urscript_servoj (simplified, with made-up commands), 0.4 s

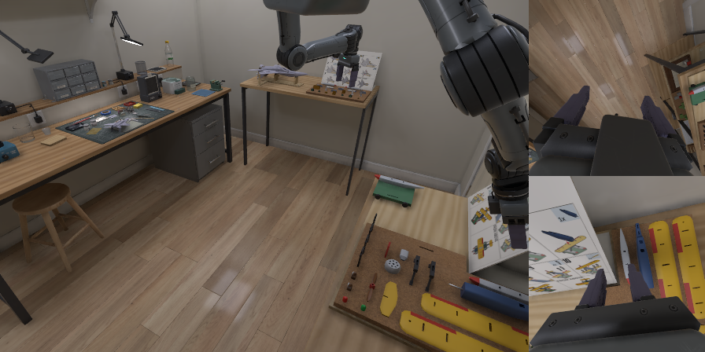R joints -25 55 -11 93 -20 -46 -71, 313 -545 1021, 27 -35 -90, -79 -61 0, 39. L joints 6 8 8 96 29 -105 -37, 448 383 1144, 0 0 -100, 0 -100 0, 94. Torso joints 786. Base. Camera -465 -789 1534, 33 77 -55, 92 -38 1
right: servoj([-0.4425, 0.9557, -0.1957, 1.6263, -0.3574, -0.8072, -1.2414])
right: rq_move(148)
left: servoj([0.1119, 0.1448, 0.1341, 1.6693, 0.5136, -1.8331, -0.6493])
left: rq_move(0)
set_torso([0.786])
set_base([0.000, 0.000, 0.0000])

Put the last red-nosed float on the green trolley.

right: servoj([-0.2442, 0.8141, -0.4190, 1.2220, -0.1123, -0.5971, -1.4498])
set_base([0.000, 0.000, -0.0002])
